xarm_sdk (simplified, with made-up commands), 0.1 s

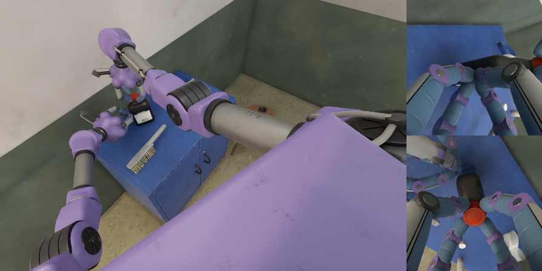R 804 -167 199, 12 0 -99, 38 -92 4, 29, tips 0 -23 178, 24 1 179, -1 25 179, -24 0 178. L 796 -96 110, 59 -68 -44, 47 -15 87, 0, tips 0 10 175, 11 -1 177, -1 -10 176, -12 0 177. Camera 79 -41 839, 47 -33 -82, -57 -82 0
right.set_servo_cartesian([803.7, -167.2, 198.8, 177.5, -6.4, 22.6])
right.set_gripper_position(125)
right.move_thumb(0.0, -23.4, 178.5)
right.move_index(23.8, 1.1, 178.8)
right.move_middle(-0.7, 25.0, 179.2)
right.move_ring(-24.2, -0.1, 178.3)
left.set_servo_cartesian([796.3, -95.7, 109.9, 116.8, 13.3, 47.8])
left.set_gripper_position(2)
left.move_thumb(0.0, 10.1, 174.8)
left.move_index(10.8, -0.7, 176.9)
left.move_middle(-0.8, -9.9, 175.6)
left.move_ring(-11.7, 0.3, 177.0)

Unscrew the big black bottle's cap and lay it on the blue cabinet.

right.set_servo_cartesian([803.8, -167.1, 200.9, 177.3, -6.4, 22.7])
right.set_gripper_position(61)
right.move_thumb(-1.0, -10.8, 171.8)
right.move_index(8.5, -0.5, 171.1)
right.move_middle(-3.5, 6.0, 169.2)
right.move_ring(-5.4, -0.4, 168.1)
left.set_servo_cartesian([796.1, -95.6, 110.1, 116.8, 13.3, 47.8])
left.set_gripper_position(20)
left.move_thumb(0.0, 13.2, 176.4)
left.move_index(11.2, -0.8, 177.6)
left.move_middle(-0.8, -11.4, 176.5)
left.move_ring(-12.1, 0.2, 177.7)
